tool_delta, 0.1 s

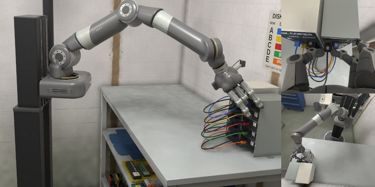R 436 395 1414, 58 79 19, 29 2 -96, 16, tips 0 -22 158, 30 94 177, 0 17 160, -30 94 176. Base. Camera 613, 1 26 97, 100 -5 0

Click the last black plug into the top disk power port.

R502500500500498500485t500510495i500500500m500486493r500500500 B500500500
